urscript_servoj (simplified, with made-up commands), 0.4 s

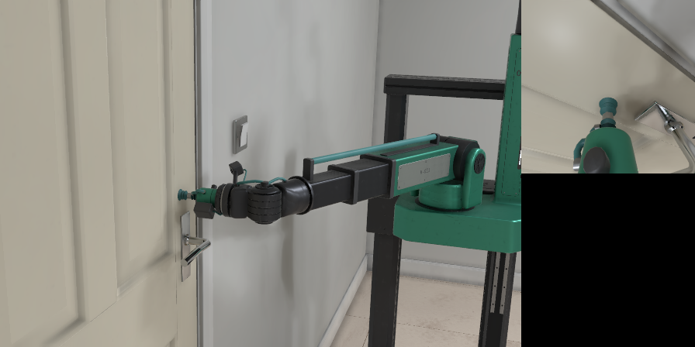R joints 27 91 111 121 -90 -62 -46, 689 -512 1125, 2 -100 1, -71 -2 -71, 0. Torso joints 611. Camera 1933 83 1521, -92 -30 -25, -32 95 1
servoj([0.4687, 1.5886, 0.111, 0.121, -1.5643, -1.0831, -0.8036])
rq_move(255)
set_torso([0.611])

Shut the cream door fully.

servoj([0.4702, 1.5913, 0.111, 0.121, -1.5560, -1.0814, -0.8054])
rq_move(0)
